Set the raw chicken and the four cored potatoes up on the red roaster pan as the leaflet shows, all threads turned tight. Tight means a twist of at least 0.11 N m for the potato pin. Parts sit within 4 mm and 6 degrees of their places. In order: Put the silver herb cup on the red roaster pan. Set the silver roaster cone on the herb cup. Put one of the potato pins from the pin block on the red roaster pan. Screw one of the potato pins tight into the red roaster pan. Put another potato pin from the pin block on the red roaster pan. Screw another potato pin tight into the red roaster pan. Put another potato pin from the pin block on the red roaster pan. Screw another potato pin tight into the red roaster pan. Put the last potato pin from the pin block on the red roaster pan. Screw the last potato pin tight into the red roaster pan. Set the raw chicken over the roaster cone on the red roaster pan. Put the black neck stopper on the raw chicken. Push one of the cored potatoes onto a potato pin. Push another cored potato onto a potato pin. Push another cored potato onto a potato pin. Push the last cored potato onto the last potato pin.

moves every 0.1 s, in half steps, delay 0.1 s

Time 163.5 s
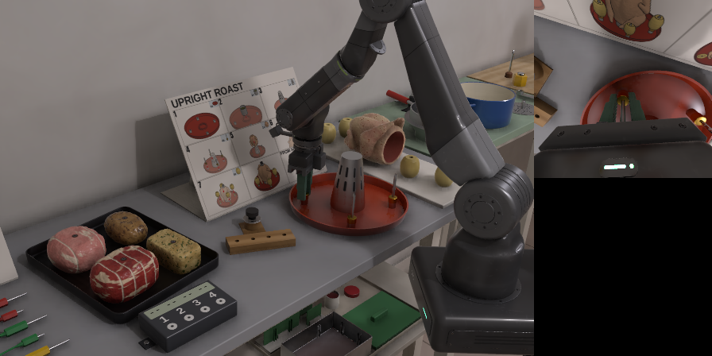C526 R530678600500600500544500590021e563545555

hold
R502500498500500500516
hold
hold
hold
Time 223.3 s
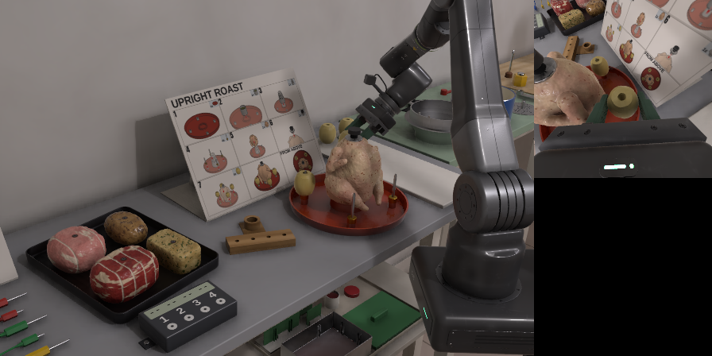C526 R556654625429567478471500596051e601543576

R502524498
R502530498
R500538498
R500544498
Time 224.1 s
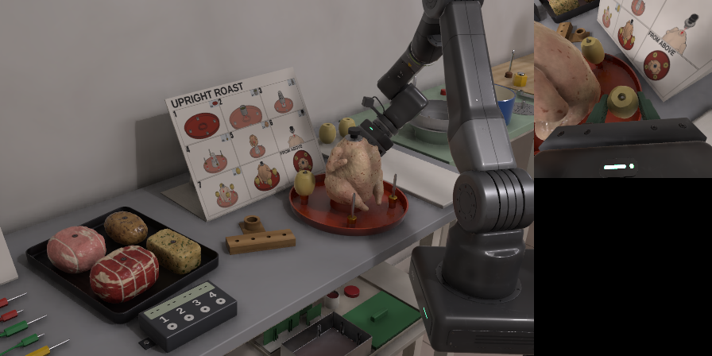C526 R556669625429567478471500596051e599551586

R500506498
R500502498
hold
hold
R500498498
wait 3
R500500498500500500516
hold
hold
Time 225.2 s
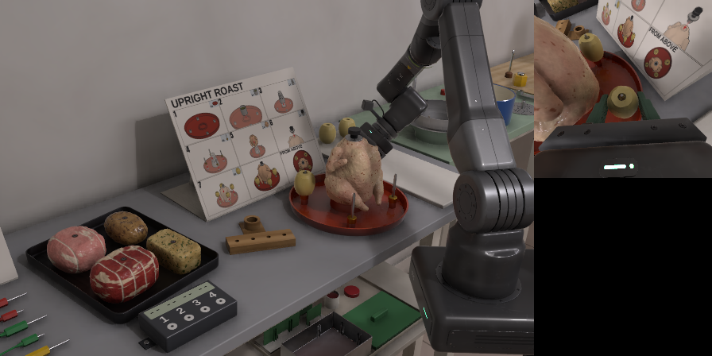C526 R556670625429567478471500596051e599551586

hold
hold
R500498498
R502490498
R506468499
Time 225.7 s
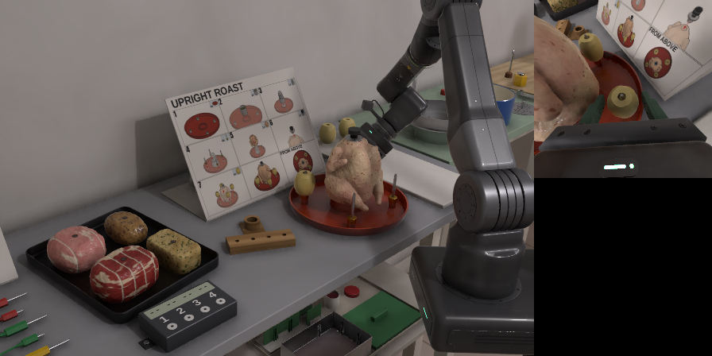C526 R556669625429567478471500596067e599551586

R510446503502508502500
R509434511509526505500
R510434521515544508500
R512438535519554510500
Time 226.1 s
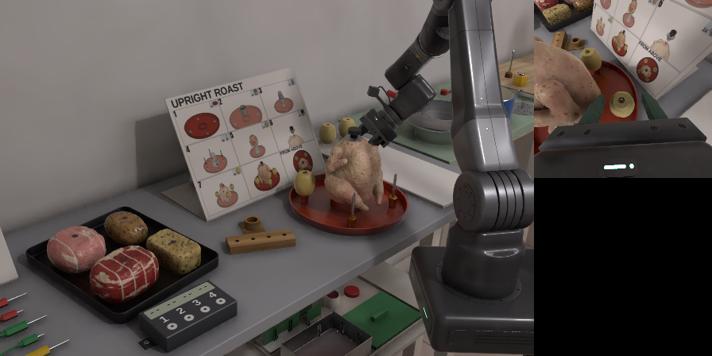C526 R558657628424565495488493599067e604542575

R512452551519560510500
R512472567515564508500
R513488577511566507500
R511502583507566505500
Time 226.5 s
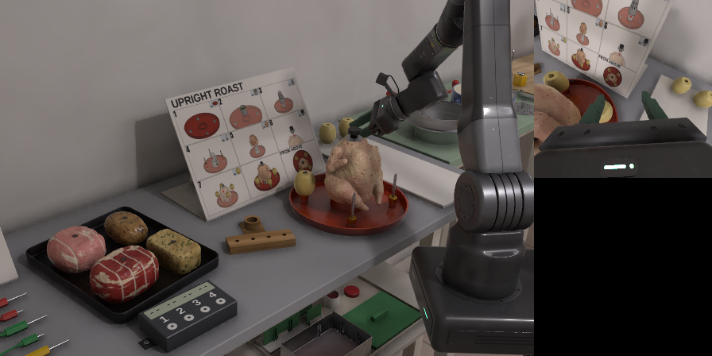C526 R561650642428559537534483592067e607537567

R510510585504566504500
R506512590500566502500
R500514589498568502500
R490516588496568502500
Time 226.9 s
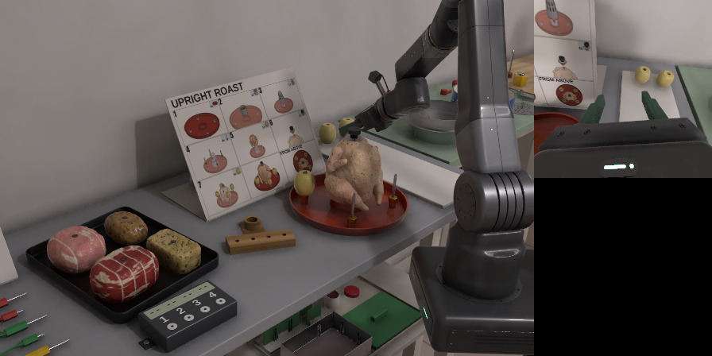C526 R562652661453557567574484565067e602540571

R485516576494560503500
R484508552494542503500e477522531
R487504532494526503500e488516521
R491502527494520503500e486514516
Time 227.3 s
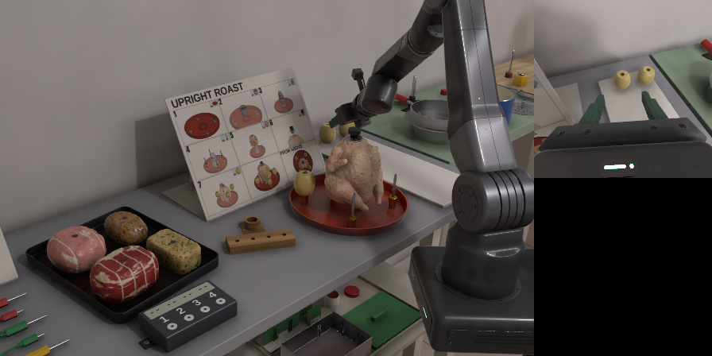C526 R560655673477560576592488537067e597544577

R487504526496520502500
R487506524496520502500
R485504528494524503500
R481508542489536505500
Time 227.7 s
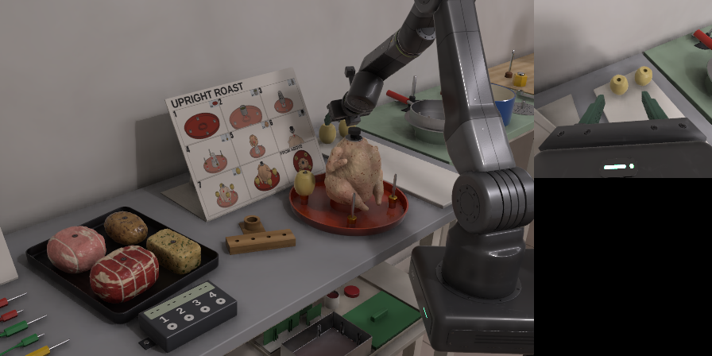C526 R557656679488563577597491522067e592547580

R470512554483546510500
R471512548483542512500
R479508531489530509500
R491502513494514505500
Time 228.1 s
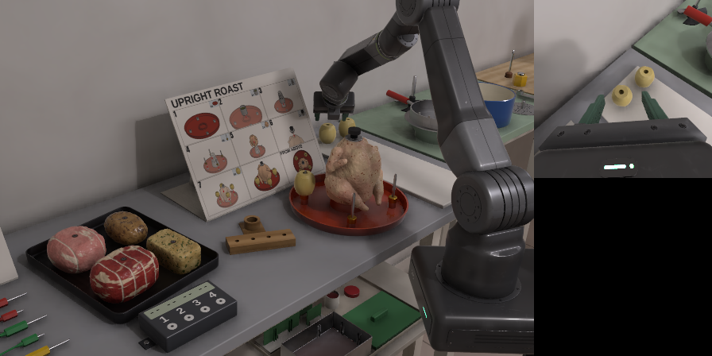C526 R551659689505571570600499494067e586555587

R498498502498504502500
R502498498
hold
R500504500500500500505
R503522508
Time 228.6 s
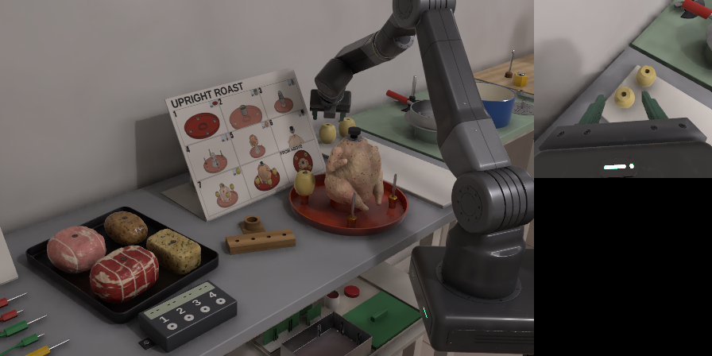C526 R551659690505572569600500492067e586556588

R504540516
R502554522
R501556522
R502550518
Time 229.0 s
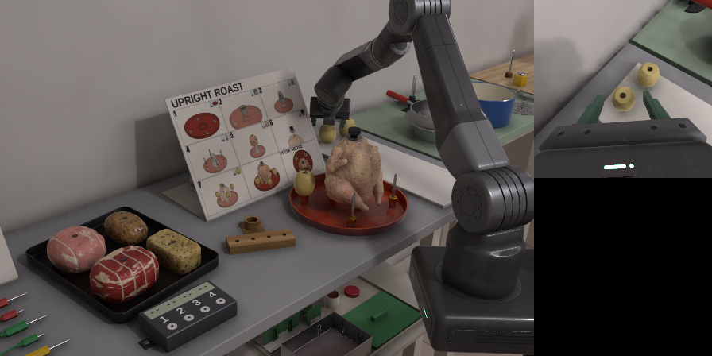C526 R551669694505572569600500492072e584563595

R501536512
R500518504
R500504500
hold
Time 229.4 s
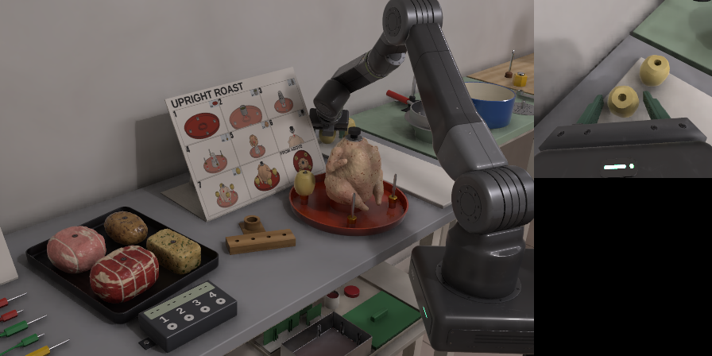C526 R551676696505572569600500492072e583567598

hold
R502498498502500500469
hold
R500498498500500500500
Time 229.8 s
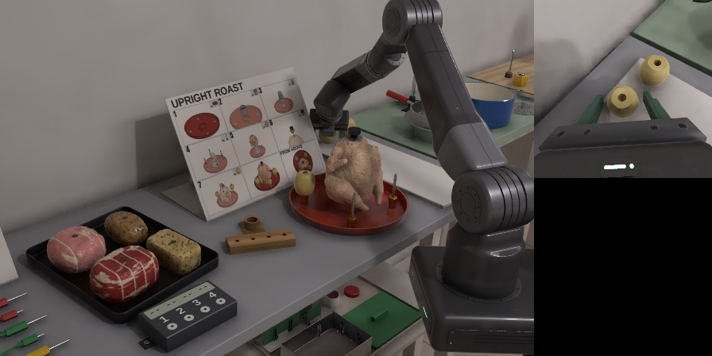C526 R552676696505572570600500492072e583567598

hold
hold
hold
R502492498
R502470498
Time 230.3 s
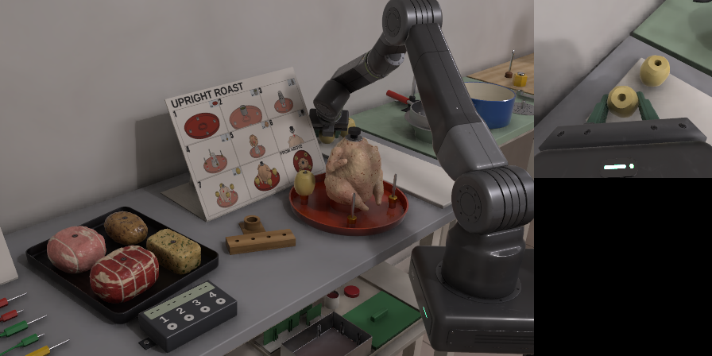C526 R551676696505572569600500492049e583567597

R502442496500500500504
R502418482500498500500
R502406464
R503410439
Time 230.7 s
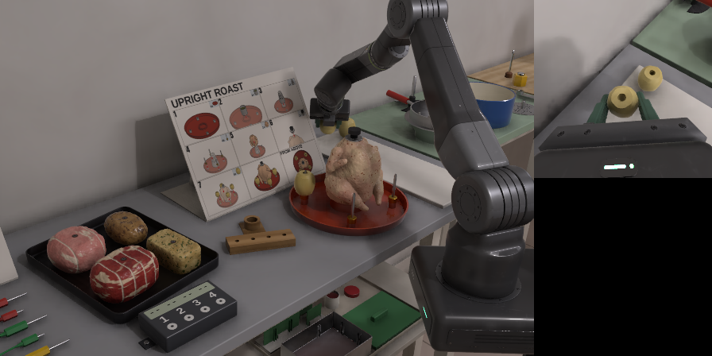C526 R552663694505572569600500493049e586557590

R503424421
R504436409
R505442405
R505444403500498500500
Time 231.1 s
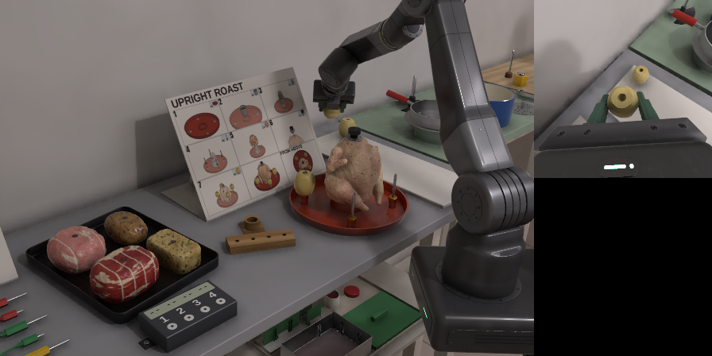C526 R552647677505572570600500493049e590543573

R507444403
R505446401
R505448399
R504452397
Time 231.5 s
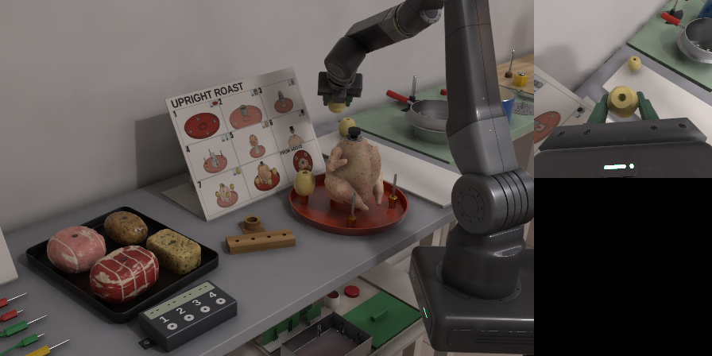C526 R553635656504571570600500494049e595533554

R506454397498498498500
R506458397
R506460395
R506464393500500500500
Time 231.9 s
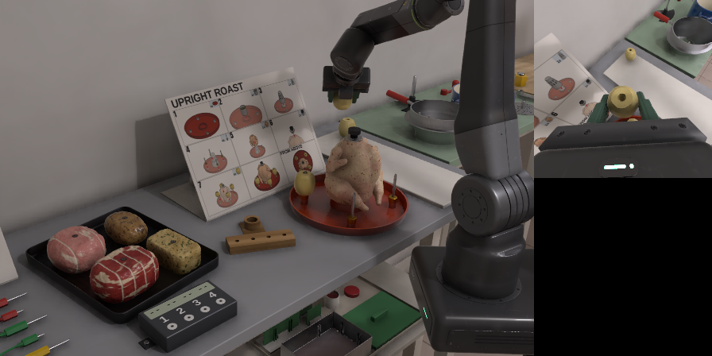C526 R554626634504572569600500495049e603526535

R506468391
R504472391
R504474391
R506476391498498500500
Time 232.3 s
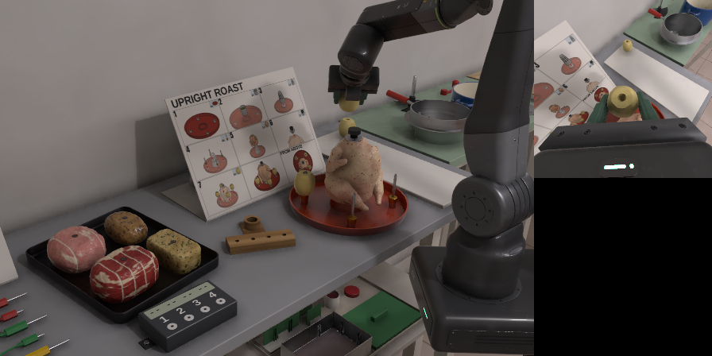C526 R555619611503571570600500496049e614524518

R506482391
R501490389
R498506394
R502536407
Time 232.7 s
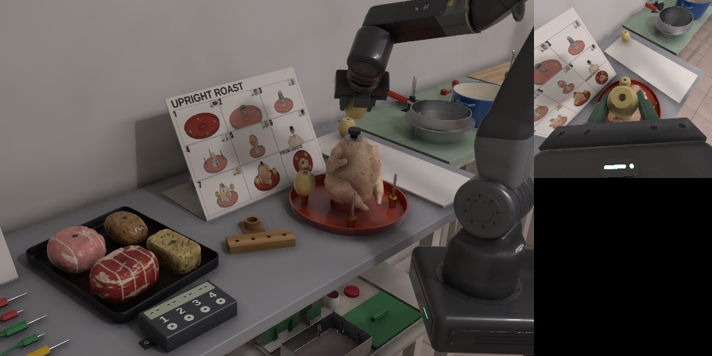C526 R556616588502572570600500497049e626525509

R504568425500498500500
R503592453
R502604480
R499606494
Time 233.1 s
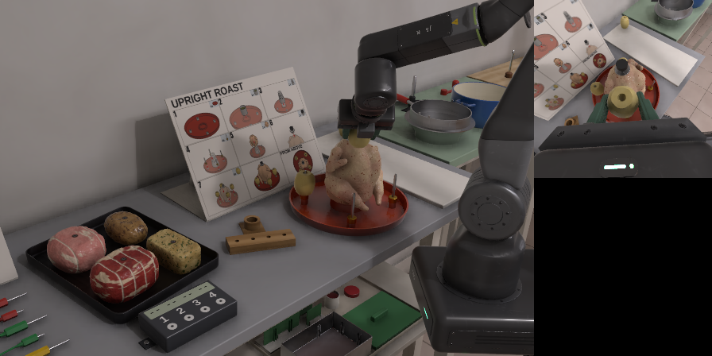C526 R557631574502571570600500497049e618524515

R500598498498498500500
R502578498
R502554498
R500526498
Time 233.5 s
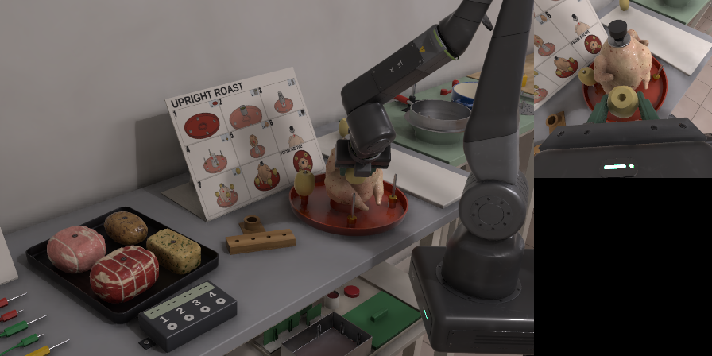C526 R557650574501572569600500498049e599526524

hold
R502498498
hold
R500500500
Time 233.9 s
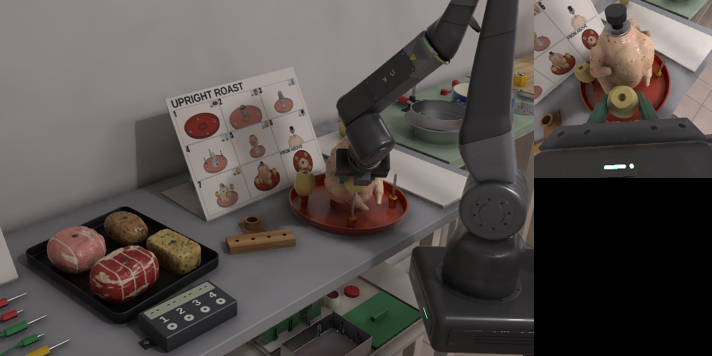C526 R557652574501572569600500498049e598526524

R500506500
R500512500
R500516498
R500518498
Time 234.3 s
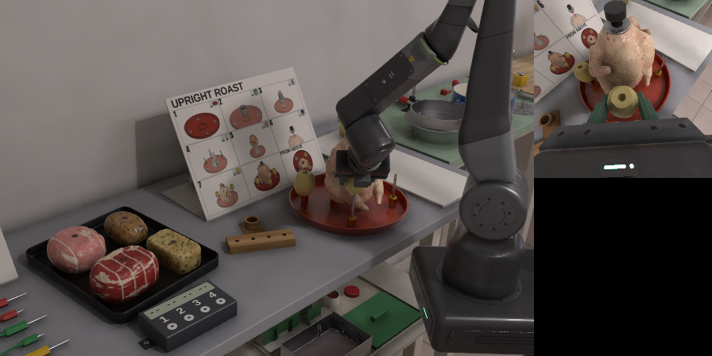C526 R557654574501572569600500498049e594527525

R502524500
R502534500
R500542500
R500544498
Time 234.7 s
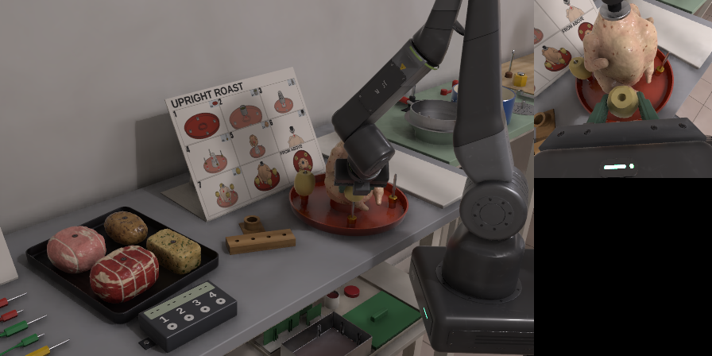C526 R557661574501572569600500498049e584529529

R500540498
R502532498
R502524500
R502516500
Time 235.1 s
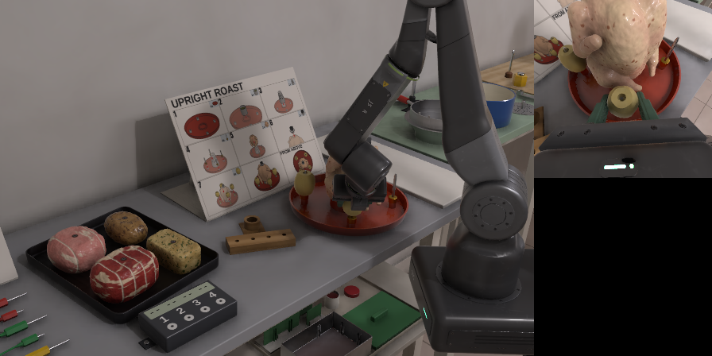C526 R557669574501572569600500498049e572534531

R500508500
hold
hold
R502500498500500500524
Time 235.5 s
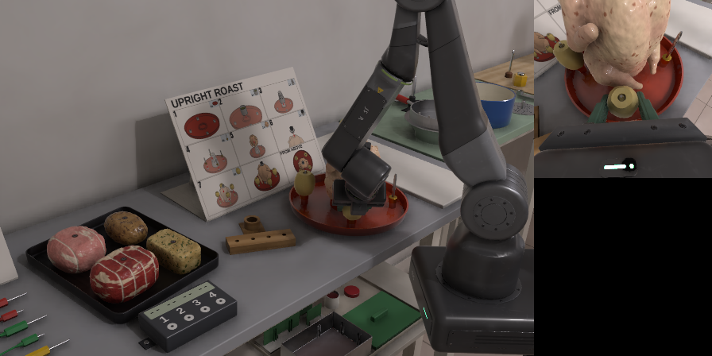C526 R557670574501572569600500498049e571535532

hold
hold
R500500500
R500494498
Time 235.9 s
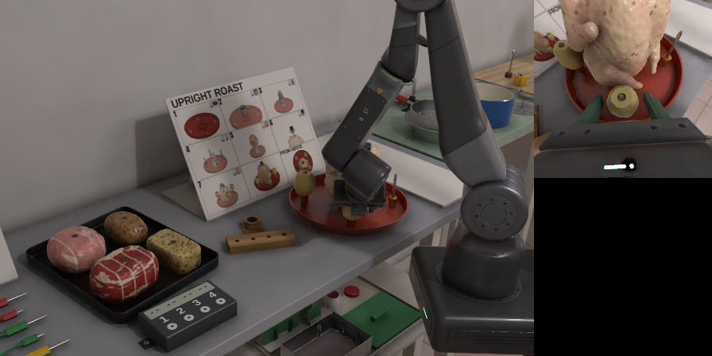C526 R557670574501572569600500498073e570535532

R499474494500498502500
R501452488501494506500
R499432490504488518500
R493420493507484525500
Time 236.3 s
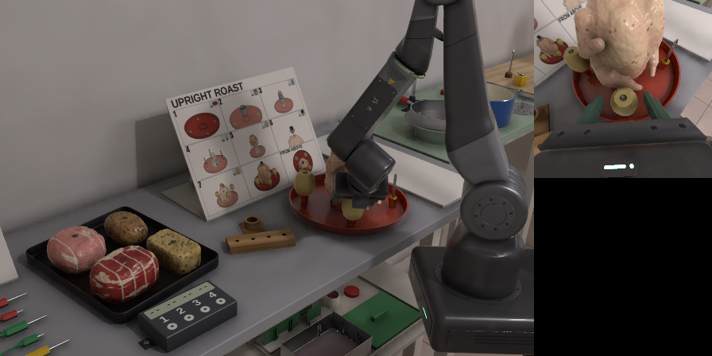C526 R556661573494571570600506503073e585529527

R491416495507480529500
R492414497510480531500
R494414499512482533500
R494412503514484531500
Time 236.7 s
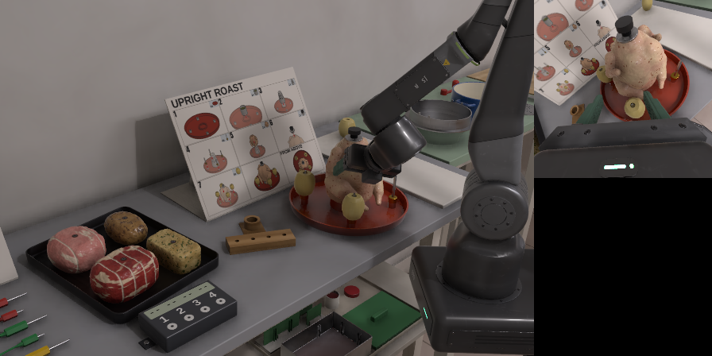C526 R554643572468562572594528518073e617524516

R496408521515488528500
R499412542517494524500
R506434572516504514500
R517458595513512505500
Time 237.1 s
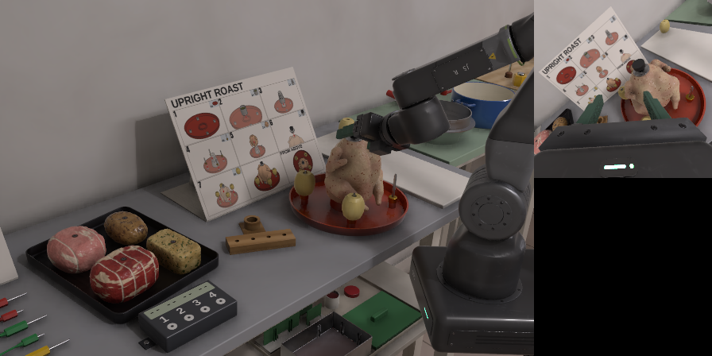C526 R555626581456547577588541526073e635527506

R530484603507516495500
R542500602503516490500
R542510604501514488500
R536514607500510486500
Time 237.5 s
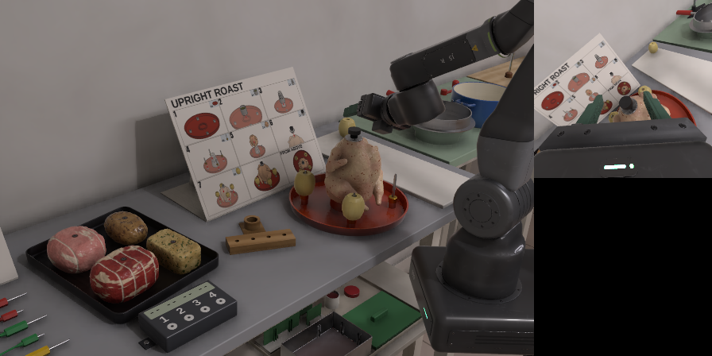C526 R562624603466546582592535518073e623525508

R530518607498506486500
R526520606498504486500
R522522604497500488500
R518526605497498488500
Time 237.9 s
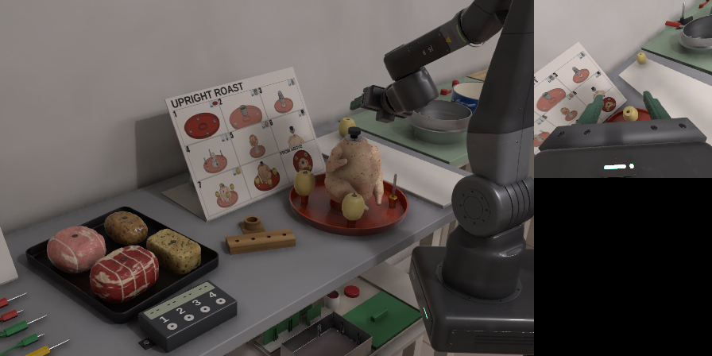C526 R568628625472551582595526516073e610525524

R514530605497494488500
R510534604497492488500
R508536602497490488500
R505538600497488488500
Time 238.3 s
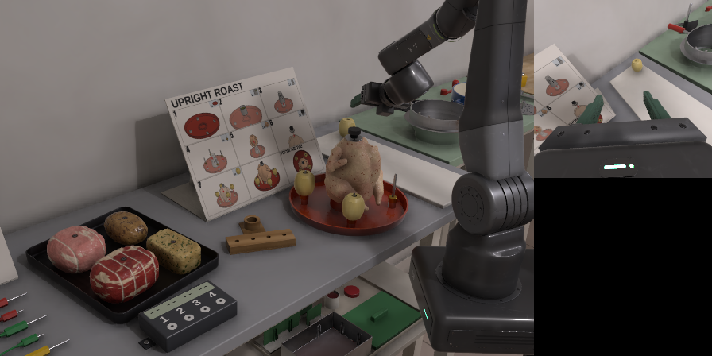C526 R571635648472555579596519521073e603529545

R501540600497486490500
R497542599497486490500
R495544597497484488500
R493546595497482488500
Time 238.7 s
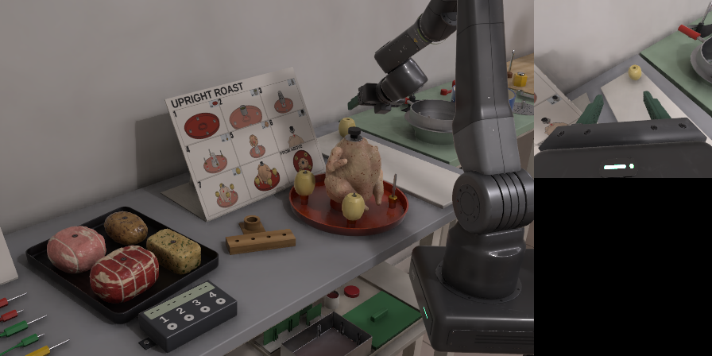C526 R571644670469560574594512531073e599537566

R493546595499482490500
R493546595501482490500
R493544593501482488500
R494542585501484490500
